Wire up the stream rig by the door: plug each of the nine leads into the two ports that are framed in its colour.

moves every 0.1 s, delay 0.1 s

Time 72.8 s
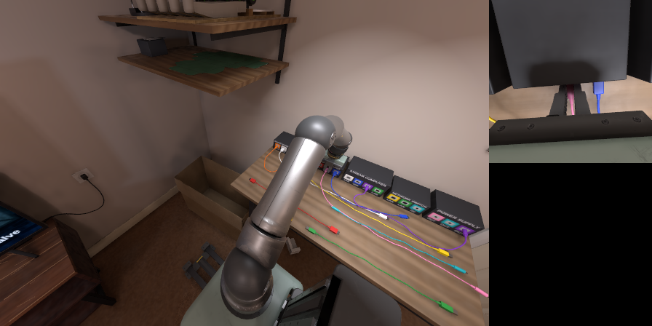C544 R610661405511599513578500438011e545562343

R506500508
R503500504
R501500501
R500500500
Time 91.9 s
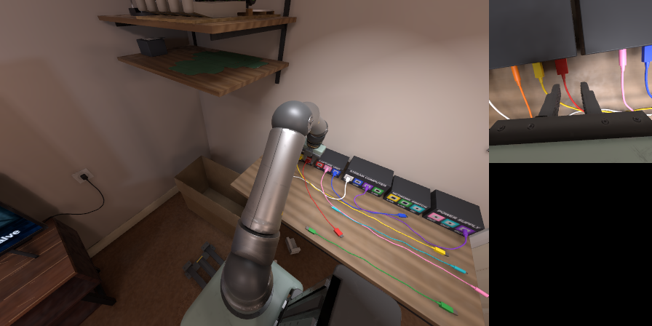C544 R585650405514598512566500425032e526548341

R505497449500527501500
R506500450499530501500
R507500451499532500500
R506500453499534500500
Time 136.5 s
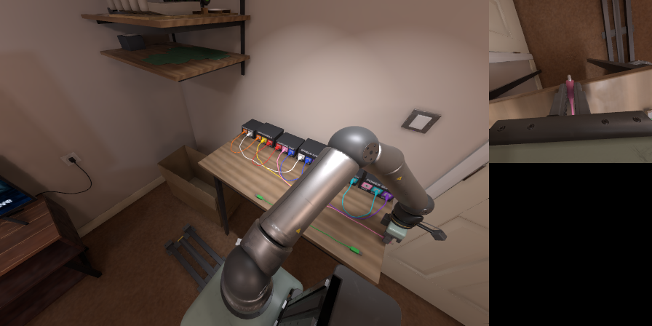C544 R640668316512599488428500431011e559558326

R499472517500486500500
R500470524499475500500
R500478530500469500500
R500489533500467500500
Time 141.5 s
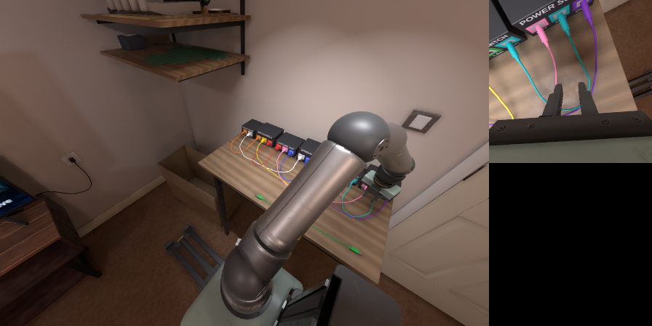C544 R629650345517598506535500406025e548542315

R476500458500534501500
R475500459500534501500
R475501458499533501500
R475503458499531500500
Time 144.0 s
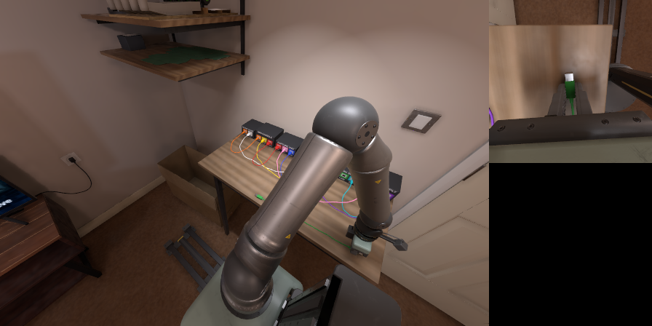C544 R603666307514598490445500417014e540537315

R504471520500491500500
R507469529500484500500
R508478538500480500500
R509491544500477500500
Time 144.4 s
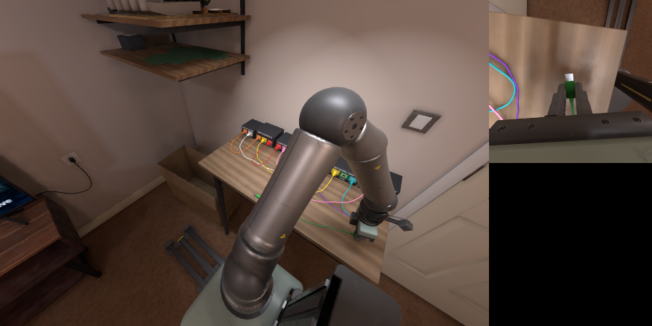C544 R606656319516598494463500407014e534534315

R509498546500474500500
R509500545500472500500
R509500545500472500500
R509500545501472500500
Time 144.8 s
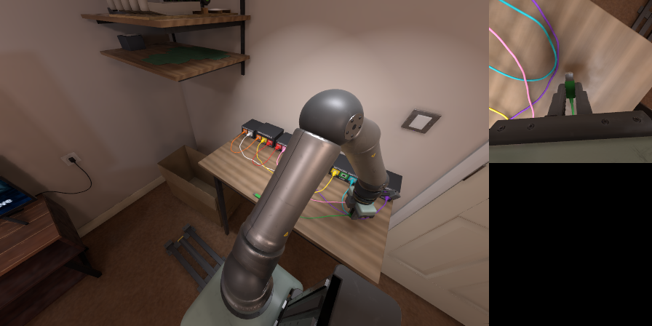C544 R610655342517599501510499400014e536536318

R509500545501471500500
R510500544501471499500
R509501545500472499500e517512504
R510500545500474500500e518514506
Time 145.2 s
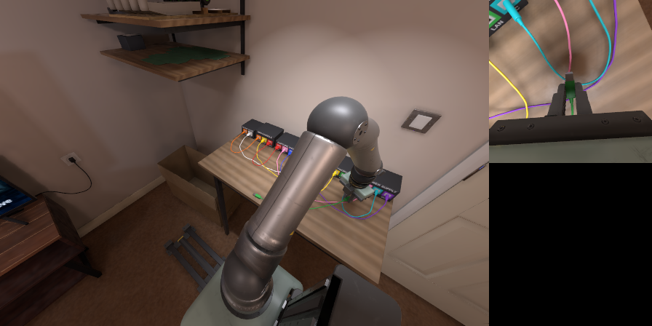C544 R615655362516598508551499414014e543541320

R510501547501475500500
R510502547501477500500
R512507542500482500500
R514513537500487500500
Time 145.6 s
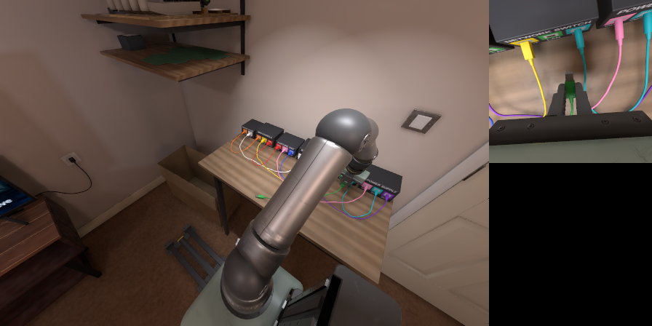C544 R620658381511599513576500434014e551550326

R513514527501493500500
R510512515
R505506506
R501502502
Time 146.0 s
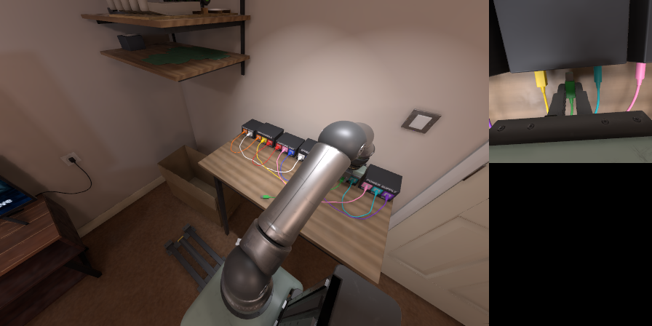C544 R623662387511598514578500437014e555558330

hold
hold
R501500501
R503499502
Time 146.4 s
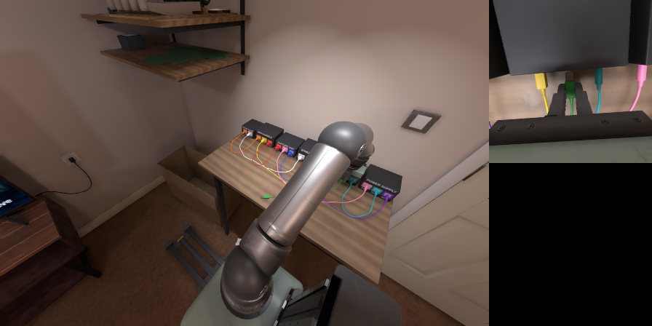C544 R623662388511598514578500437014e556558331

R504500504
R504500505500500499500
R504500506
R505500506
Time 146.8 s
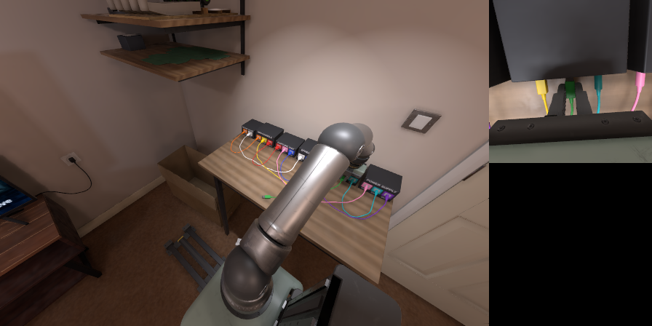C544 R625662390512598514578500437014e556560332

R506500507
R506500507
R507500509
R508500509
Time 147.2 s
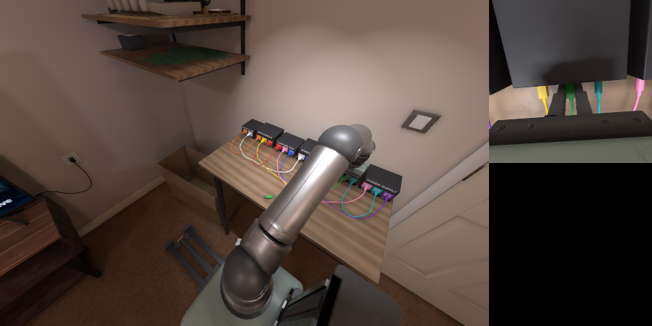C544 R626662391511599513578500437014e558563333

R503500504
R500500500
hold
hold
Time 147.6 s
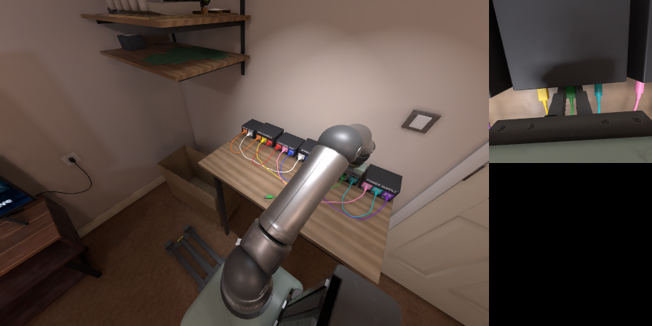C544 R626662391512598514578500438014e557562333

R500500500500500500510
R500500500500500500509
hold
hold
R499498499
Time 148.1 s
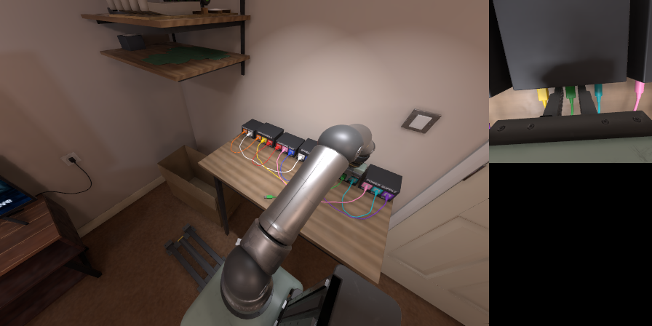C544 R626662391512598514578500438023e557562333

R495489494
R488480488500499500500
R475475483500492500503
R462476482500484500500
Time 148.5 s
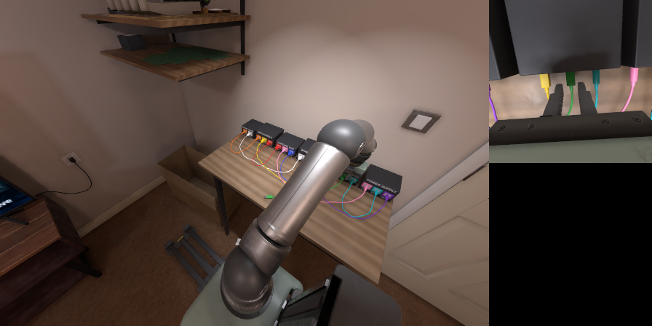C544 R618653385511598515583500444026e552553328

R453484483500477501500
R450495487499471501500
R450500489499467500500
R451500490500464500500
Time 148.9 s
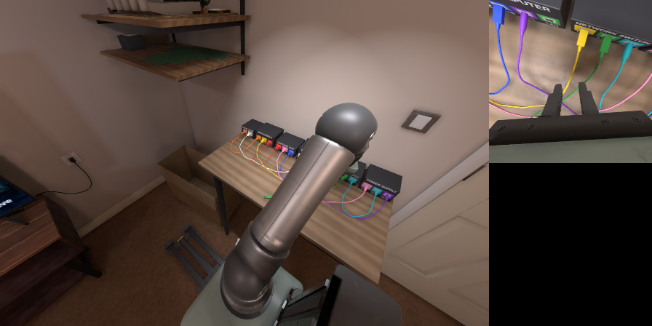C544 R599650380504598518598499480026e544540317

R454500490500464501500
R456501491499464501500
R456500492499464500500
R457500491500464500500e495492486
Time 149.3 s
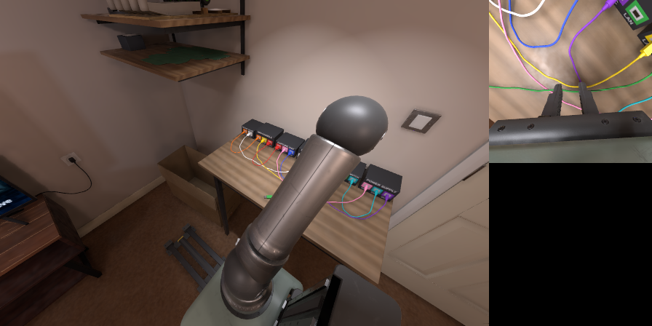C544 R576650376493598516591499542026e540535310

R457500490500464501500e496493487
R457500491499464501500e494494490
R455500491499464500500
R454500491500464500500
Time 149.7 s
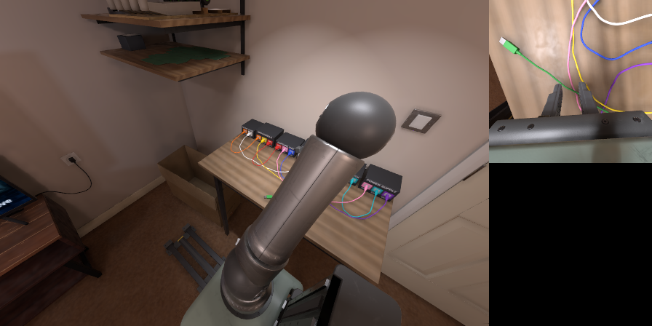C544 R556650371486599510554500584026e537532305

R452502490500465500500
R451505490500467500500
R453511490500472501500
R459516491499478501500
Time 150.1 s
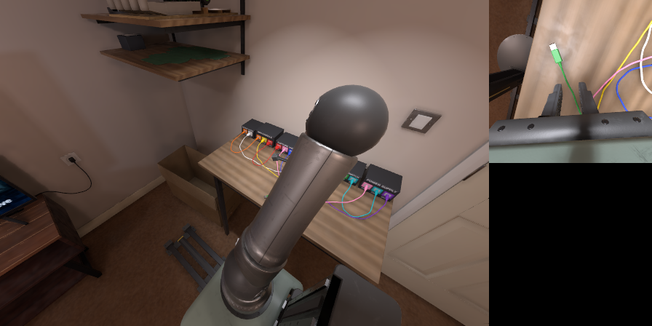C544 R535654367483598502510500599026e533529305

R470515494499487500500
R480512496500495500500
R490506498
hold
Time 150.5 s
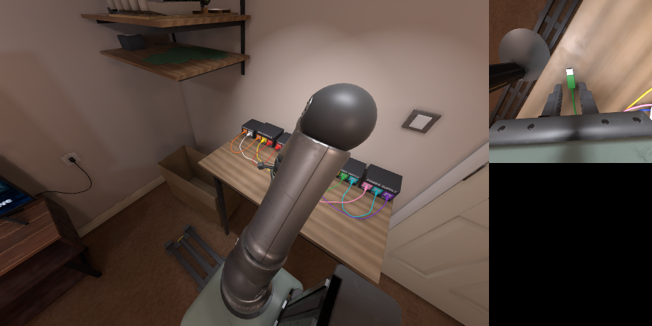C544 R528658365483599500502500600026e532530308

R500500500
R501500500500500500500
R501502500
R501513500500498500500
R501523500500497500500
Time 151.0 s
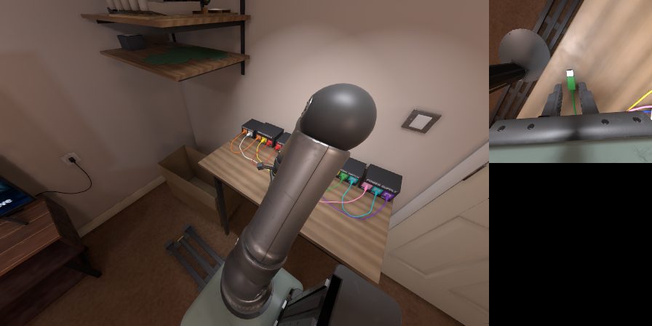C544 R528660365483598500501500600026e534531310

R501525501500497500500
R500522500
R500513500
R500504500500500500474
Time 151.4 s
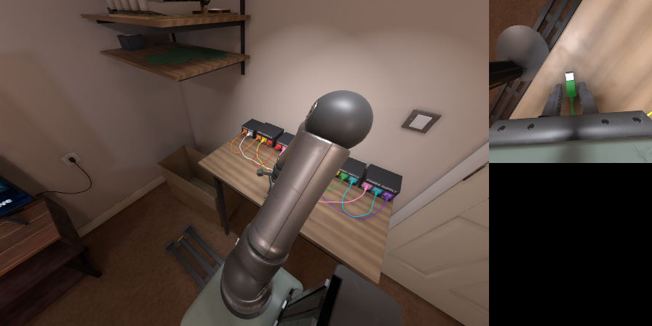C544 R528669365482598499498501600026e537535315

R500502499
hold
R500500500500500500510
hold
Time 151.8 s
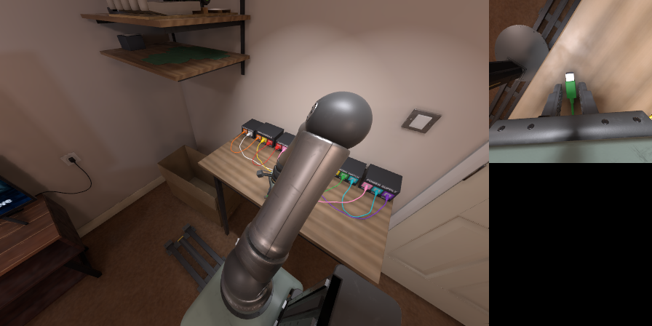C544 R528669365483598499498500600029e538536315

R500500500500500500496
hold
hold
R500500501
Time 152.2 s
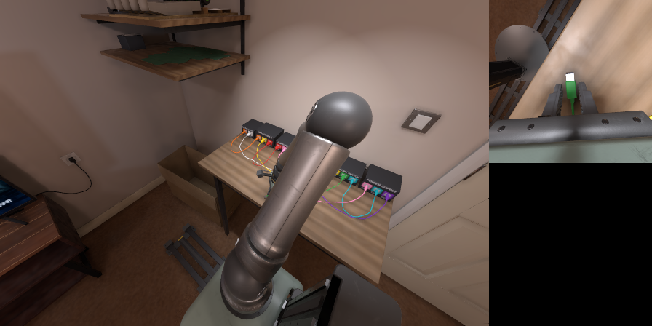C544 R528669365483598499498500600025e538536315

R500500502500500500475
R500500501
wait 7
R500500499
hold
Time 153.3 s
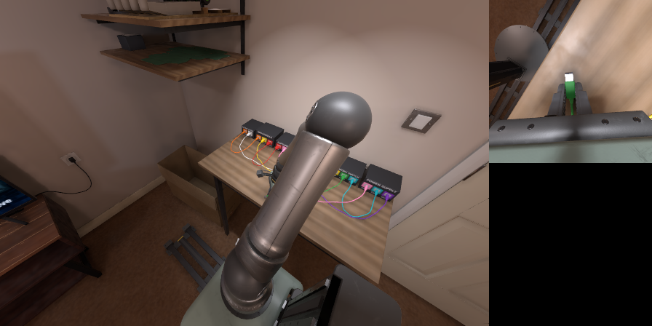C544 R528669365483598499498500600014e538536315

hold
hold
R505489502500501500500
R510478505500504500500
R518471509500514500500
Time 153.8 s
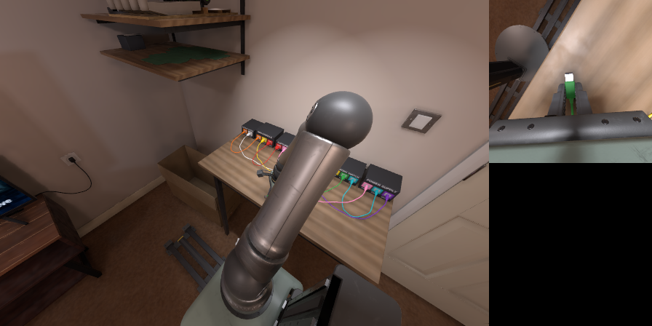C544 R531664366483598500501500600014e536534312

R526471513500524500500
R534480516500530500500
R538491518500533500500
R537498518500534500500
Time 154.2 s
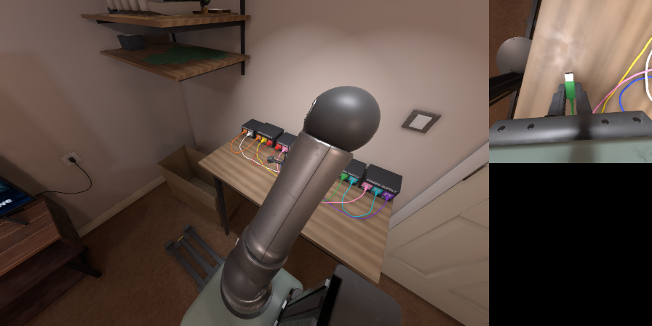C544 R542655372484598506537500593014e535532309

R535500517500534500500
R534500517501535500500
R533500516501535500500
R532500515500535499500
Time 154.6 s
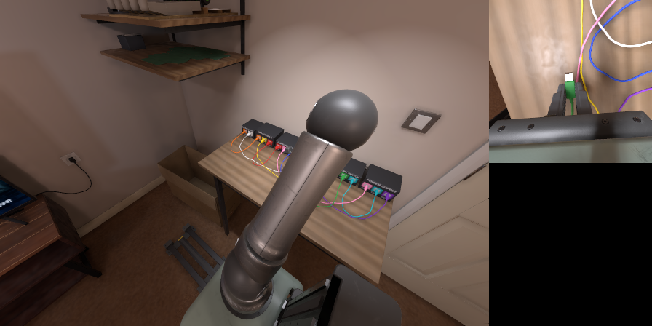C544 R560655381489598515583501555014e537534313

R532500516500535499500
R532500516500535500500
R533500515500535500500
R535501517500535500500
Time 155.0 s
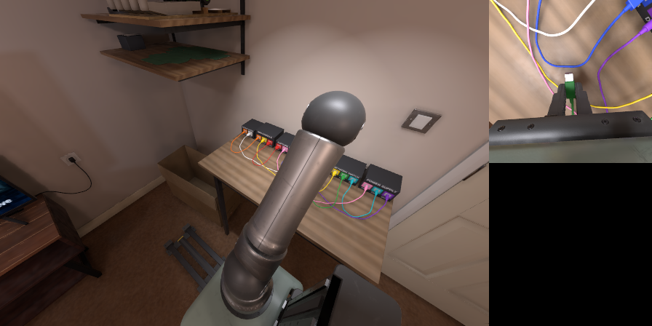C544 R574655387499598518600501504014e537538321

R536500518500534499500
R538500518500534499500
R539502519501532499500
R537508521501527500500
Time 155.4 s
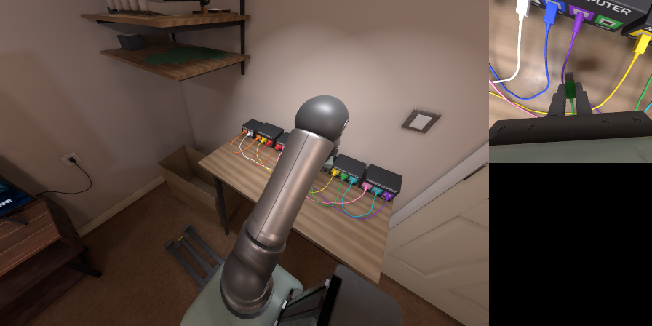C544 R591655396508598516589500454014e537545331

R532512522500521500500
R523513518500511499500
R513512513
R506507507
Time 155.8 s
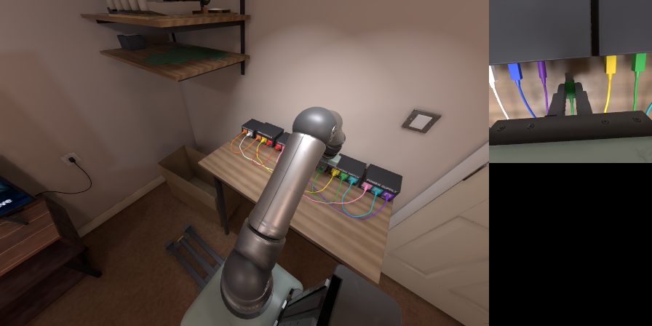C544 R602661404511598514578500438014e541556340

hold
hold
hold
R500500501
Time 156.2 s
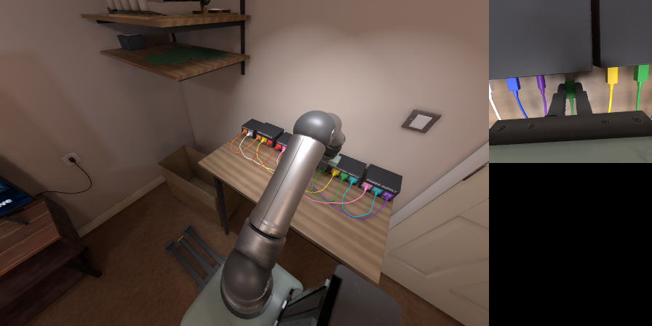C544 R602661404512598514578500438014e542556340

R502499503500501501500
R503499504
R504500505500500500500
R505500506
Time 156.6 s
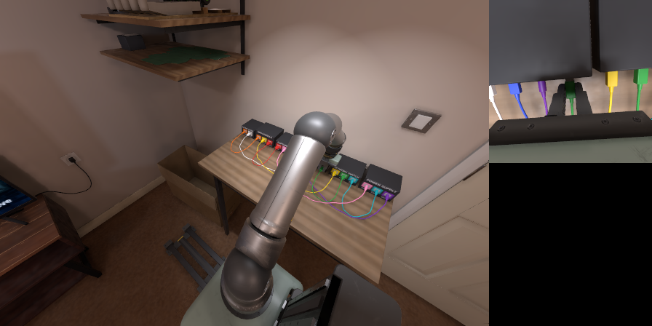C544 R604661406511598514578500437014e543558341

R505500506
R506500507
R506500507
R507500509
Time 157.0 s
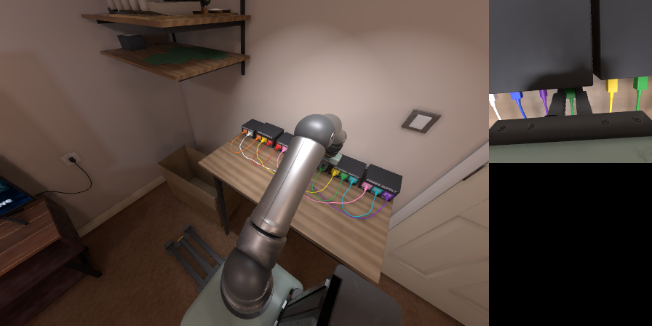C544 R605661408510599513578500437014e544560343

R508500510
R504500504e503500497
R500500500
R500500499
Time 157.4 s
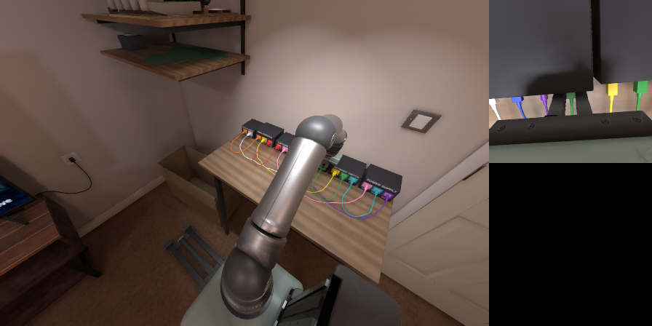C544 R605661408511598514578500437014e544560342

hold
hold
R500500499500500500510
R499500499500500500509
hold
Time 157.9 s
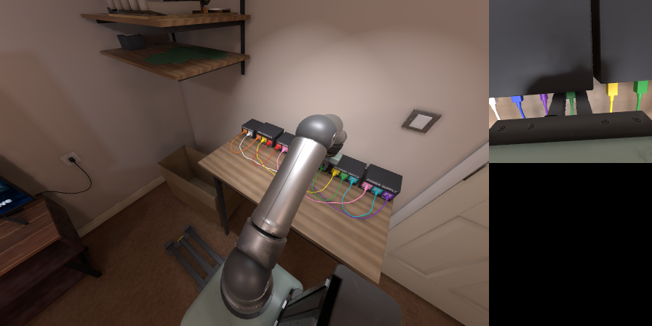C544 R605661408511598514578500437024e544560342

hold
R498495498
R495487493
R490477487500500500540
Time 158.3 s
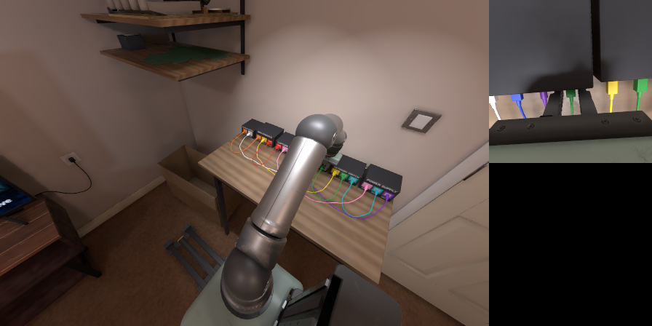C544 R604660407511598514578500437023e543557340

R484468480500500500540
R479463474500500500540
R476462470500500500540
R476466471499500500540
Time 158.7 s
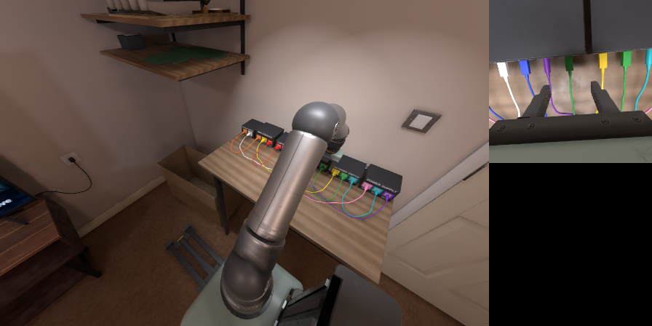C544 R597645397512598515578500437078e534542329

R479471474499500501517
R483477479
R488484485
R493491492
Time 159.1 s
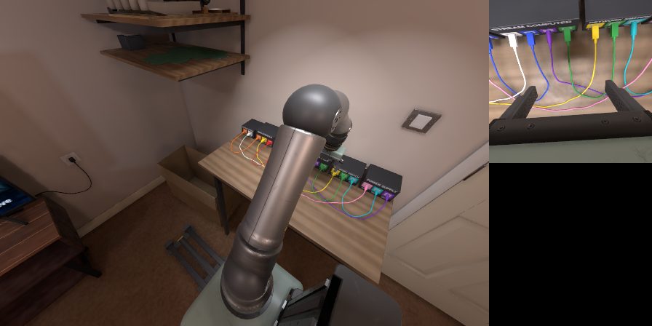C544 R588633386511598515578501437110e526533319

hold
R500499499500500500500
R500500500
hold
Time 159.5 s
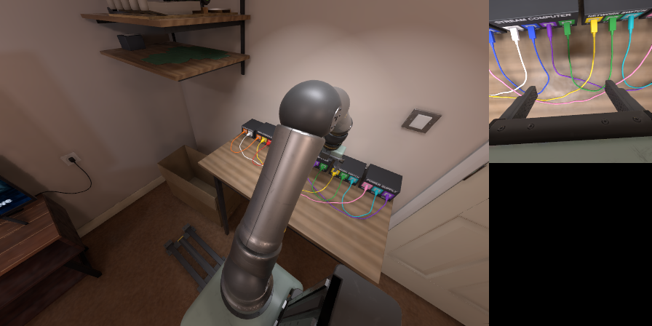C544 R587632385511598514578500437110e526532318

hold
hold
hold
hold
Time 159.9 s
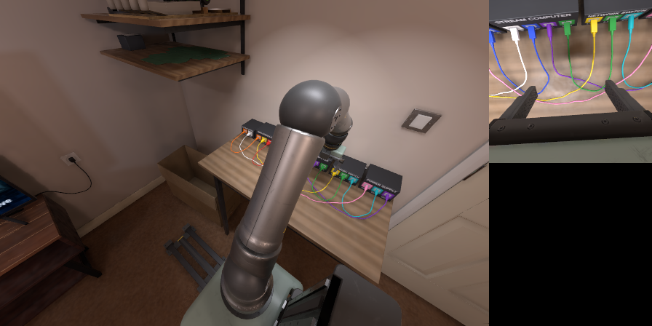C544 R587632385511598514578500437110e526532318

hold
hold
hold
hold
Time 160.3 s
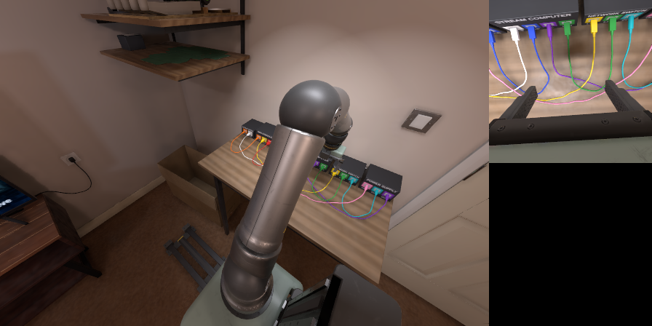C544 R587632385511598514578500437110e526532318

done
